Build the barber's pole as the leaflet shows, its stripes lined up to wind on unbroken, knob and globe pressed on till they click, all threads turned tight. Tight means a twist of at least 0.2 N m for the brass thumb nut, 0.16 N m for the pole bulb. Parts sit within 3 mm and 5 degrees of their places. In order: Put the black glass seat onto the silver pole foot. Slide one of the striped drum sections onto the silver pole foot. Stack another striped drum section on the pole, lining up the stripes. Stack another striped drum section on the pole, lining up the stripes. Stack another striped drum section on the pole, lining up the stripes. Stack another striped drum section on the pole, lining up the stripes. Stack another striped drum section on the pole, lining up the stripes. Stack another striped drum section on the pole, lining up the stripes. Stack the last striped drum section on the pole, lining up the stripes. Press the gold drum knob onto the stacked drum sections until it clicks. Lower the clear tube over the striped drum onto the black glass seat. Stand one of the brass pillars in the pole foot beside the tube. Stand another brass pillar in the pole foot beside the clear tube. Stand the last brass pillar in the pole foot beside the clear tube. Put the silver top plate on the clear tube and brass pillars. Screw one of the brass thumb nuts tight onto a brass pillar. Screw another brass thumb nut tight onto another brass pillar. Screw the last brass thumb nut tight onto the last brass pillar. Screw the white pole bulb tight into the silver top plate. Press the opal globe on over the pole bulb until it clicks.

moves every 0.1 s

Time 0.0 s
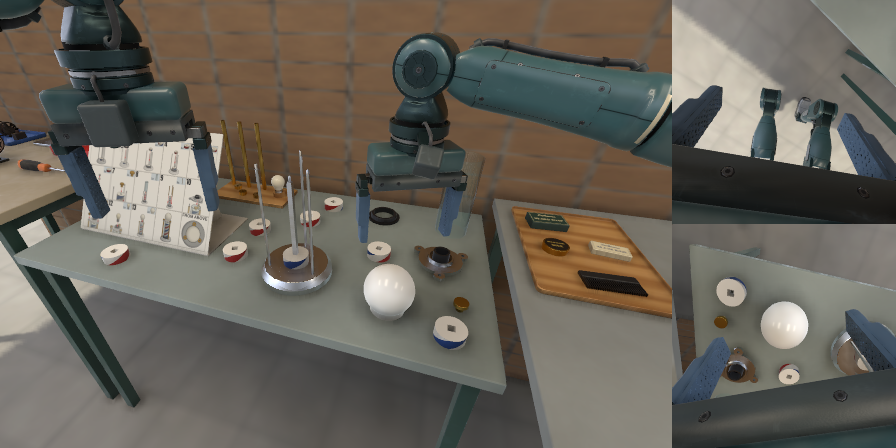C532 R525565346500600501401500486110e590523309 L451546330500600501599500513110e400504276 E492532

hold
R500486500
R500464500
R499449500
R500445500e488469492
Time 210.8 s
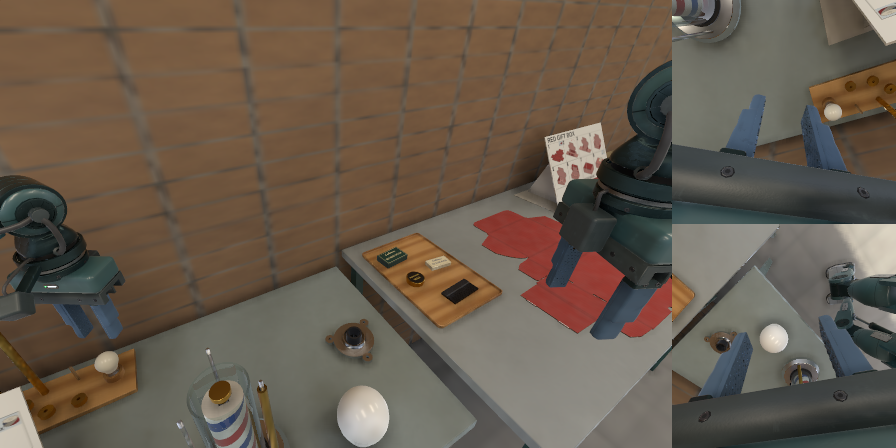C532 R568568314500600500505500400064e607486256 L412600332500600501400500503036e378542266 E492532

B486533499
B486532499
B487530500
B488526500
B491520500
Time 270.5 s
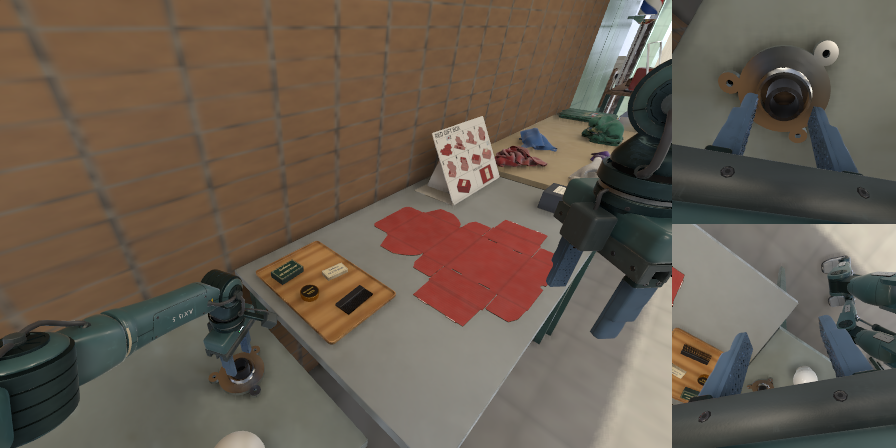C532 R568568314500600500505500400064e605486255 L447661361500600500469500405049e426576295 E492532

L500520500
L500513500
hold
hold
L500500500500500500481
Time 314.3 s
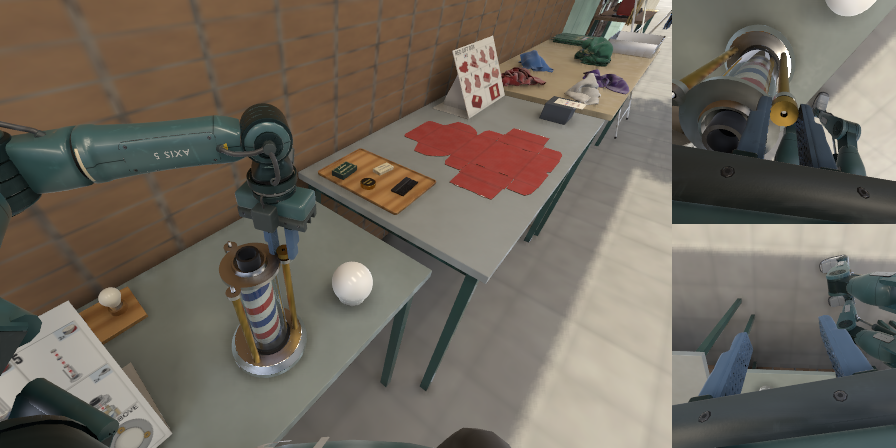C541 R601564270500600500454500411064e604482200 L479602347500600500592500460025e408547322 E522541

L500502501500524500500
L500502501500521500500
L500502501500520500500
L500502501500520500500
L500502501500514500500
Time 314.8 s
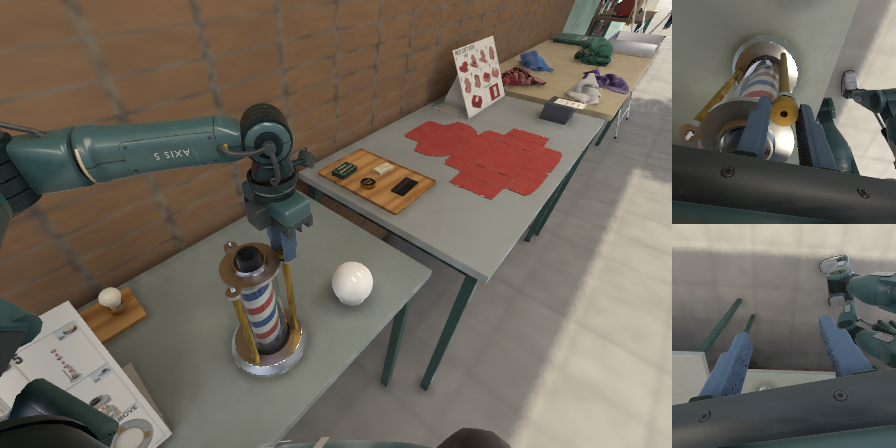C541 R601564270500600500454500411064e604482200 L479602347500600500569500427025e408547322 E522541

L500501501500507500500
hold
hold
L500500500
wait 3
L500500500500500500507
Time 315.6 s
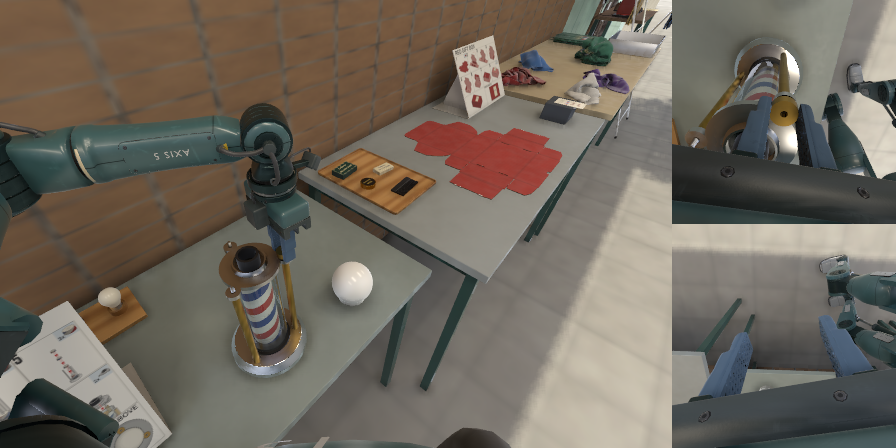C541 R601564270500600500454500411064e604482200 L479602346500600500564500423025e408547321 E522541

hold
hold
hold
L500500500500496500500
L500499501500475500500
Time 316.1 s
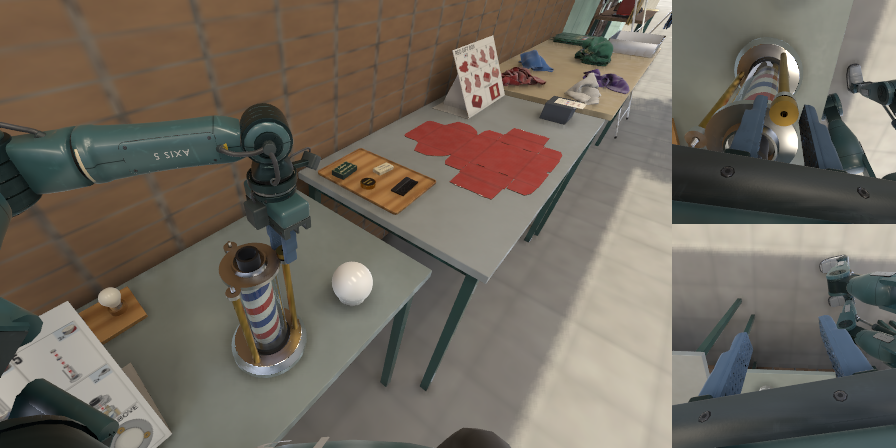C541 R601564270500600500454500411064e604482200 L479602346500600500566500425032e408547321 E522541

L500498501500453500500
L500498500500442500500
L500499500500440500500
L500500500500440500500
L500500500500440500500e500499500
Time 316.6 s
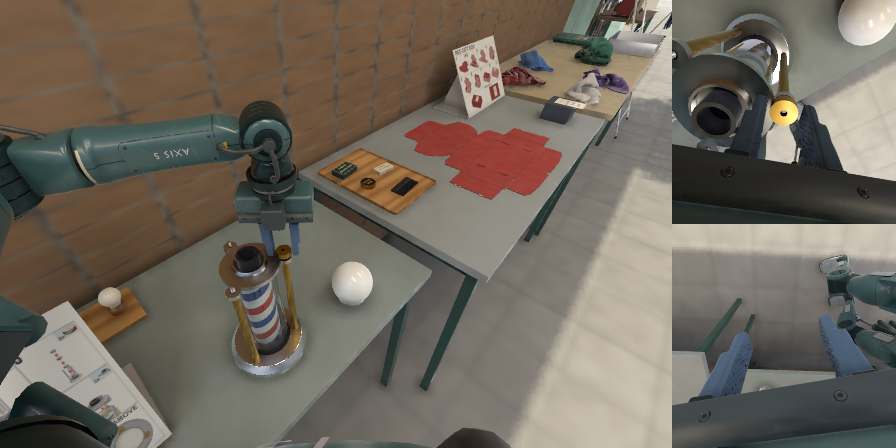C541 R601564270500600500454500411064e604482200 L479601347500600500599500512032e408548321 E522541

L500500500500439500500
L500500500500439500500
L500500500500440500500
L500501500500440500500
L500500500500440500500e500499500
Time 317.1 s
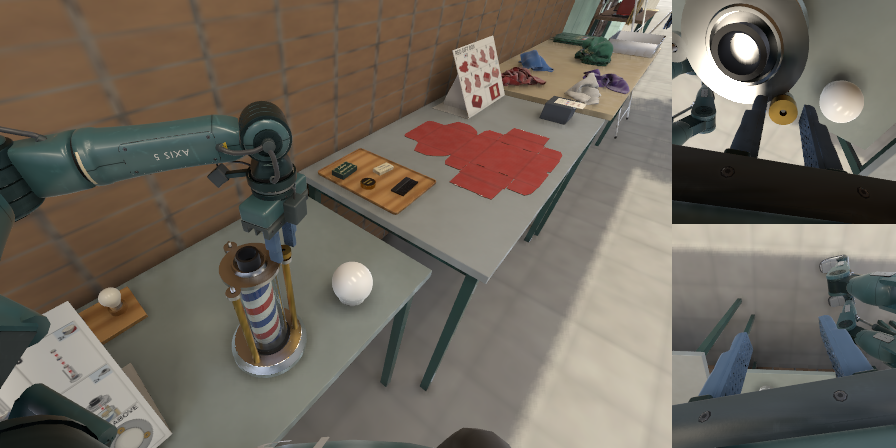C541 R601564270500600500454500411064e604482200 L479601347500600500534500594032e408549321 E522541

L500500500500439500500
L500500500500439500500
L499500500500440500500
L500500500500440500500
L500500500500439500500e500500500
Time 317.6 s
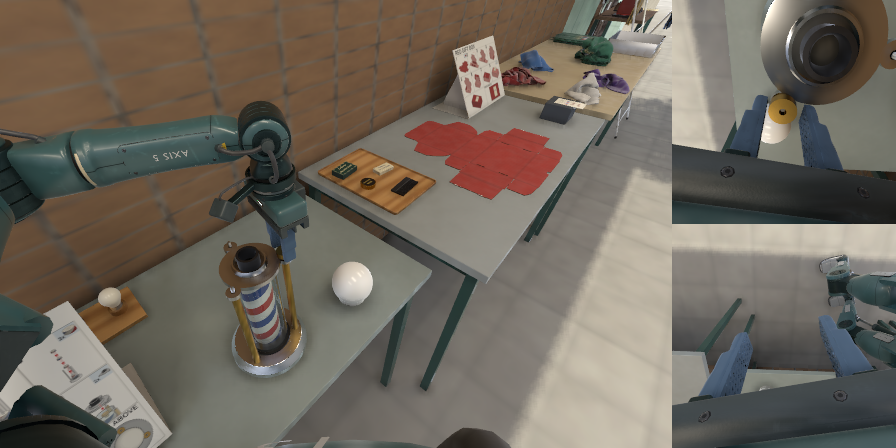C541 R601564270500600500454500411064e604482200 L479601347500600501431500572032e408549321 E522541

L500500500500439500500
L500500500500440500500
L500500500499440500500
L500500500499440500500e502500501
L500500500500440500500
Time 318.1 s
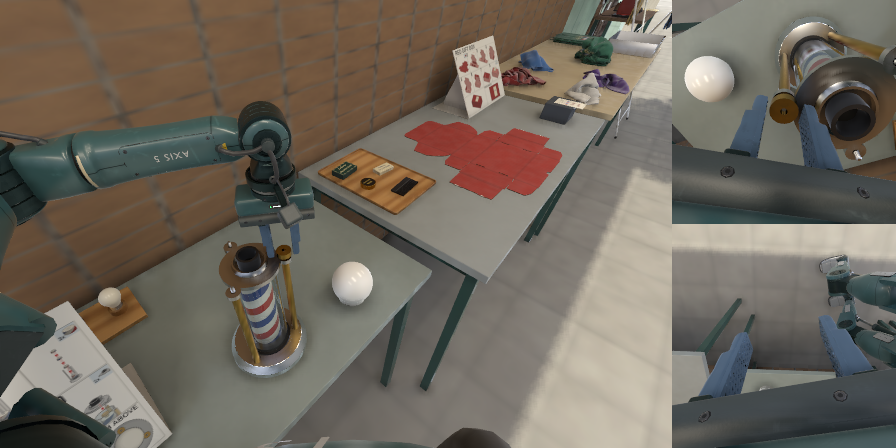C541 R601564270500600500454500411064e604482200 L479601347500600500404500471032e408550321 E522541

L500500500500440500500
L500500500500440500500
L500500500500440500500e502498501
L500500500500440500500
L500500500499443500500
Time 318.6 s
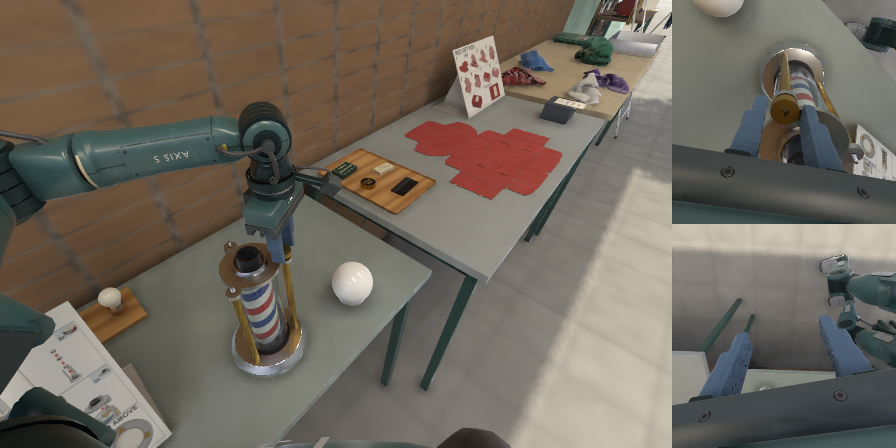C541 R601564270500600500454500411064e604482200 L479601347500600501482501402032e408550321 E522541

L500502500499463500500
L500504500500486500491
hold
hold
hold
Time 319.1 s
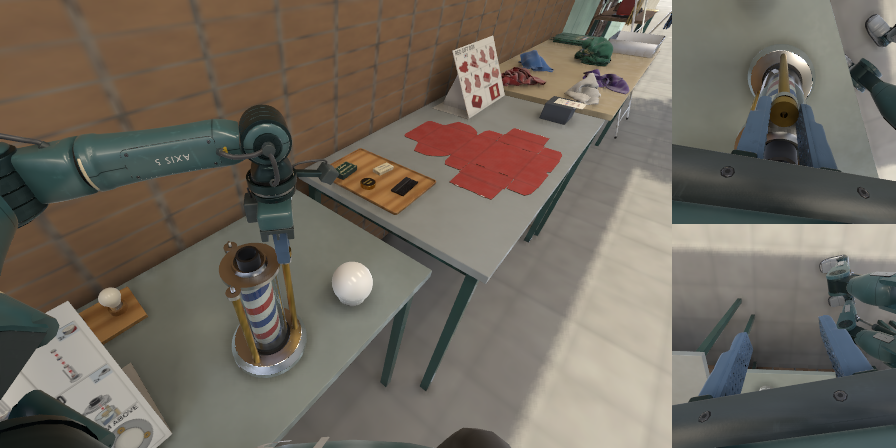C541 R601564270500600500454500411064e604482200 L479602347500600501514501401025e408550321 E522541

L500500501500504500500
L500500501500524500500
L500500501500547500500
L500500501500559500500
L500500501500561500500
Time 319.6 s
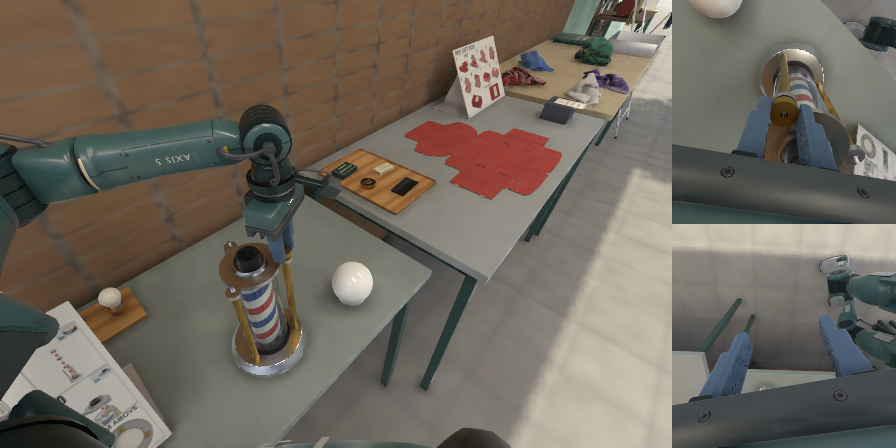C541 R601564270500600500454500411064e604482200 L479602347500600500460500408025e408551321 E522541

L500500501500561500500e501496501
L500500501501562500500
L500500501501561500500
L500501501500558500500
L500501501500545500500
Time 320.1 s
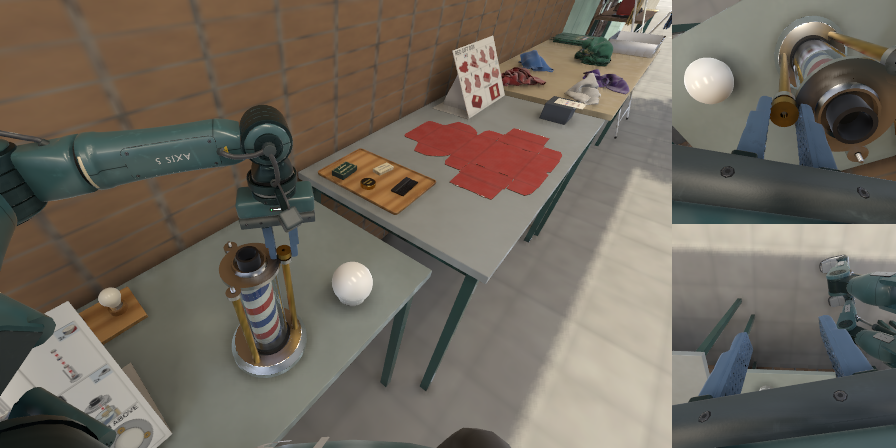C541 R601564270500600500454500411064e604482200 L479602347500600500400500493025e408550321 E522541

L500500501500530500500
L500500501500521500500
L500500501500520500500
L500500501500520500500
L500500501500522500500
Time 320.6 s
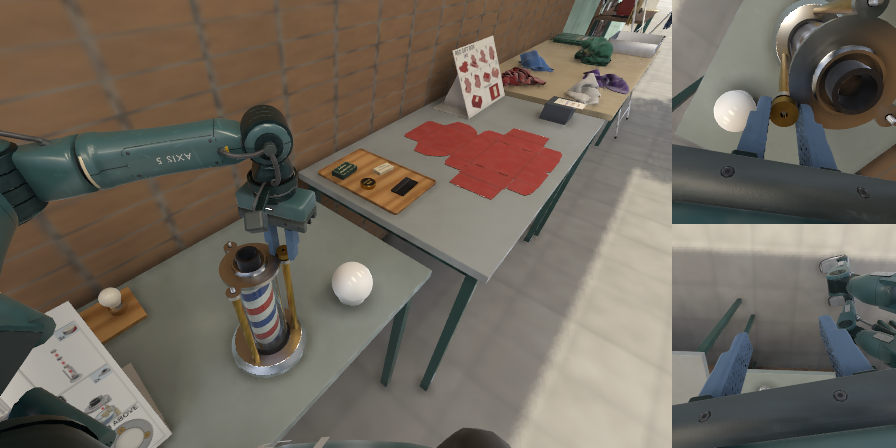C541 R601564270500600500454500411064e604482200 L479602347500600500407500538025e408550321 E522541

L500501501500536499500e499495500
L500501501501551499500
L500501501501558500500
L499501501500560500500
L499501501500561500500
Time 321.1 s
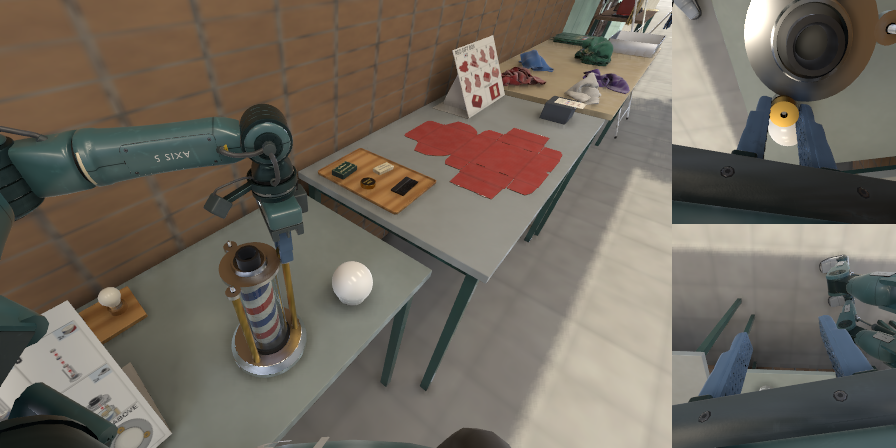C541 R601564270500600500454500411064e604482200 L479602347500600500470500595025e408548321 E522541

L499501501500561500500
L499501501500560500500
L499501501500560500500e500498500
L499501501501561500500
L499501501501561500500
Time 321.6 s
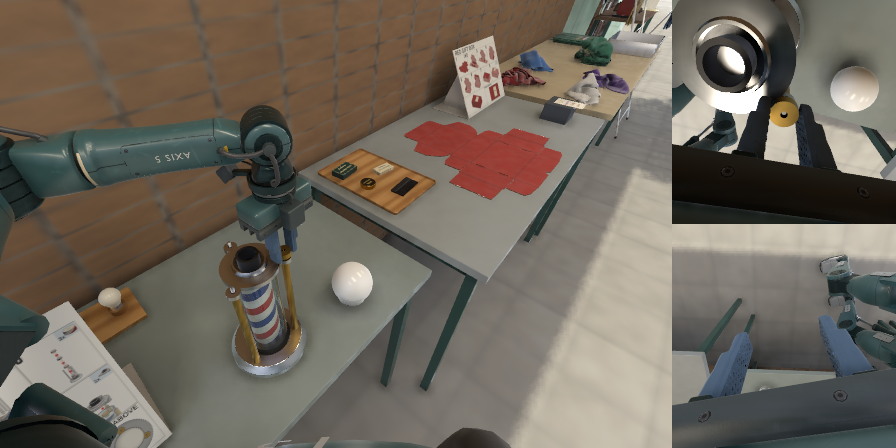C541 R601564270500600500454500411064e604482200 L479603347500600500572500570025e408548321 E522541

L500501501500561500500
L500501501500560500500e499497500
L500501501500560500500
L499501501500560500500
L500501501500561500500
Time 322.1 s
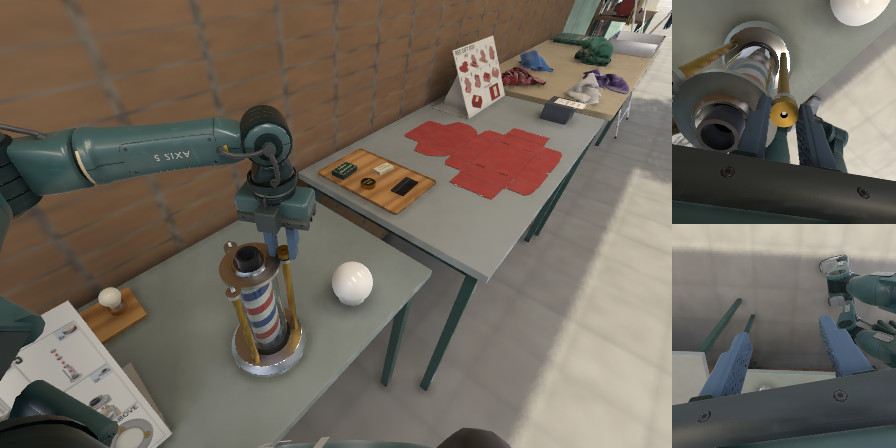C541 R601564270500600500454500411064e604482200 L479602347500600500595500468025e408547321 E522541

L500501501500556500500
L500501501500536500500
L500500501500514500500
hold
hold
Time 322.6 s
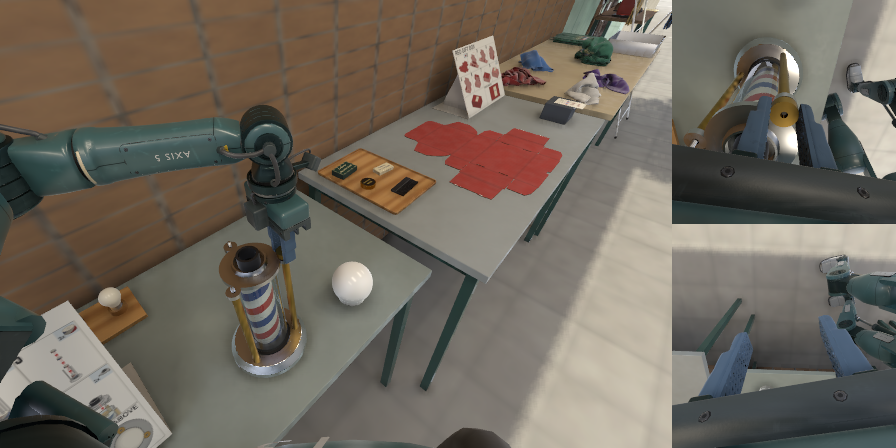C541 R601564270500600500454500411064e604482200 L479602347500600500564500423025e408548321 E522541

L500500501501500500507
hold
hold
hold
L500500500500496500500
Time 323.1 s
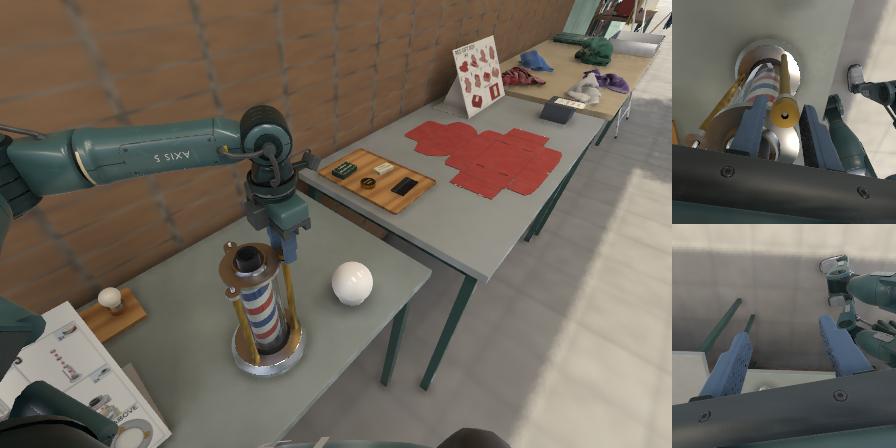C541 R601564270500600500454500411064e604482200 L479602347500600501564501423032e408548321 E522541

L500498500500477500500
L500496500499457500500e499496500
L500497499499448500500
L500498500500446500500
L500500500500445500500
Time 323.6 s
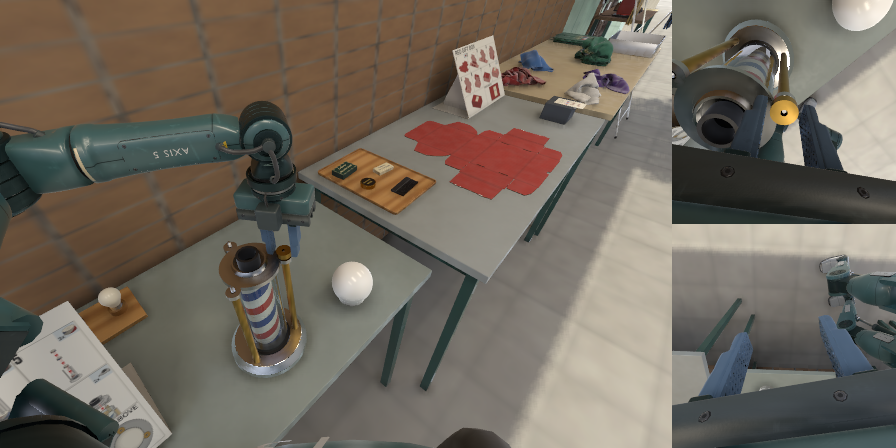C541 R601564270500600500454500411064e604482200 L479601347500600501600500493032e408547321 E522541

L500500500500445500500
L500500500500445500500
L500500500500446500500
L500500500500445500500e500499500
L500500500500446500500
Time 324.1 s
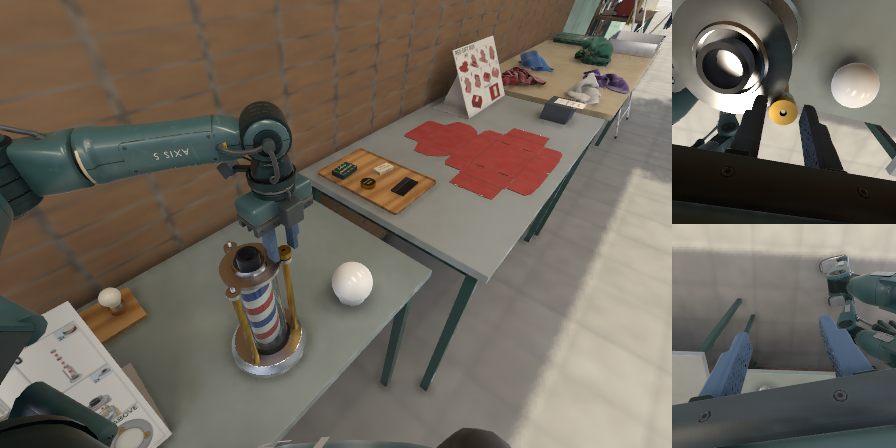C541 R601564270500600500454500411064e604482200 L479601347500600500559500580032e408548321 E522541

L500500500500446500500
L500500500500445500500
L500500500500445500500
L500500500500445500500e500499500
L500500500500445500500
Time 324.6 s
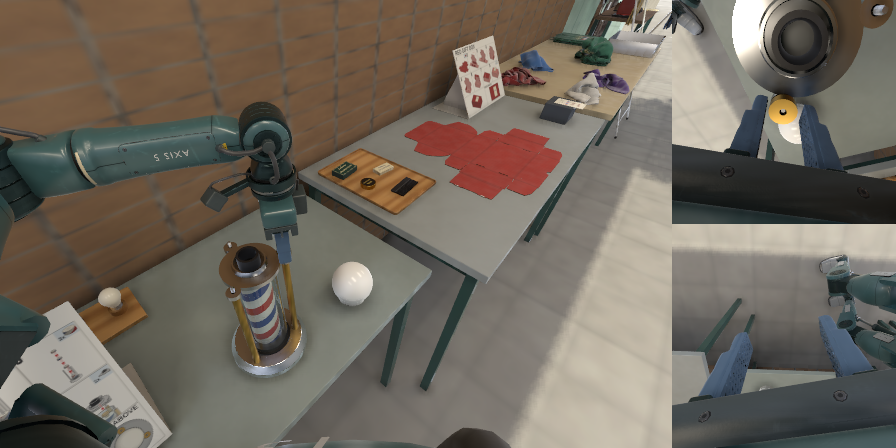C541 R601564270500600500454500411064e604482200 L479601347500600501465500594032e408548321 E522541

L500500500500445500500
L500501500500446500500
L500500500500449500500
L500502500500468500500
L500504500500488500490
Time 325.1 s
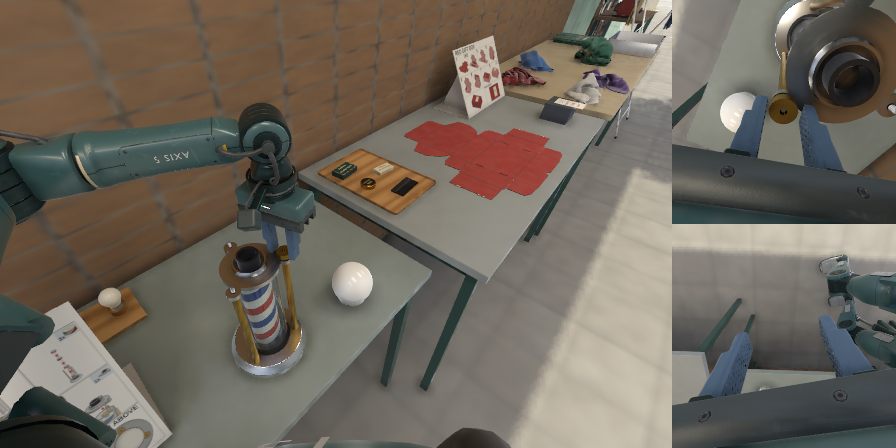C541 R601564270500600500454500411064e604482200 L479602347500600501409500541031e408549321 E522541

hold
hold
hold
L499500500500504500500
L499501500500525500500e499496500
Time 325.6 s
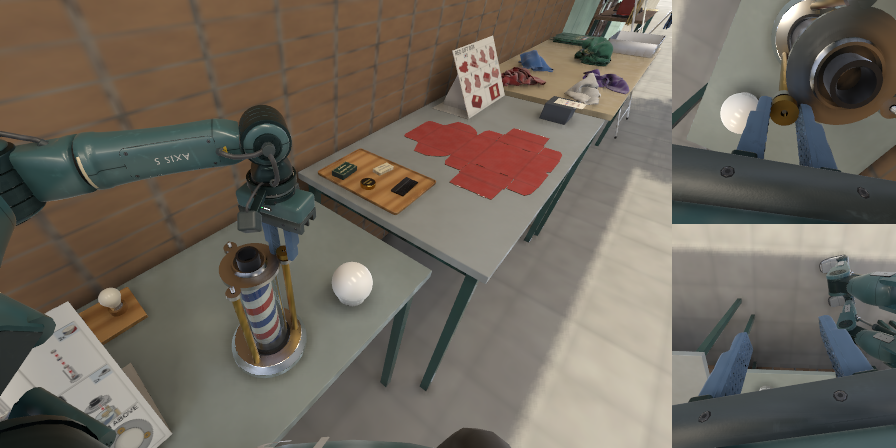C541 R601564270500600500454500411064e604482200 L479602347501600501411500546025e408550321 E522541

L499501500500548500500
L499501500500559501500
L499501500500562501500
L499501500500562500500
L499501500500563500500
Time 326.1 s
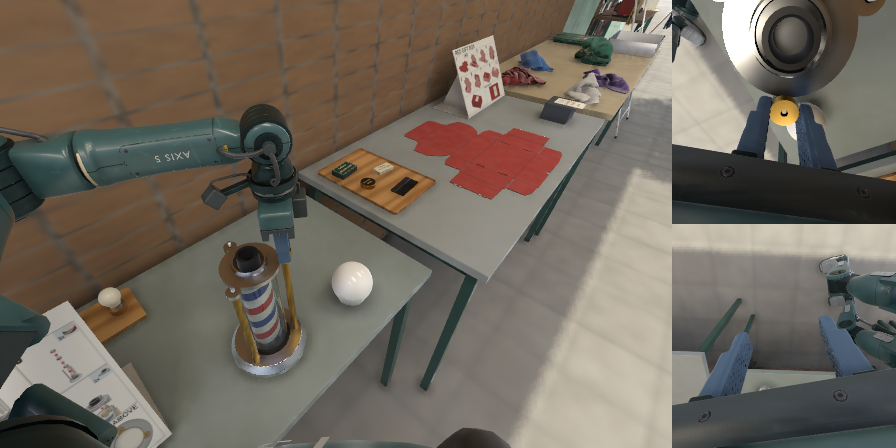C541 R601564270500600500454500411064e604482200 L479602347500600500498500600025e408549321 E522541

L499501501500563500500e499496500
L499501501500562500500
L499501501501562500500
L499501501501562500500
L499501501500562500500
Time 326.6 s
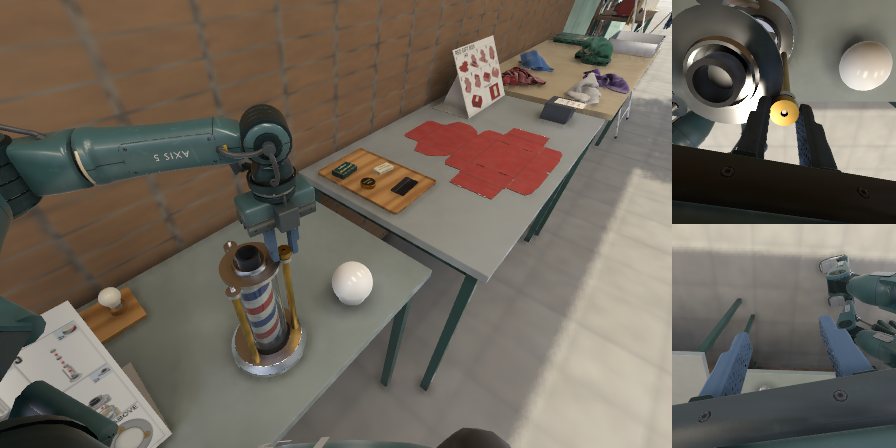C541 R601564270500600500454500411064e604482200 L479602346500600500589500545025e408548321 E522541

L499501502500562500500
L499501502501562500500e500497500
L500500500500495500500
hold
hold
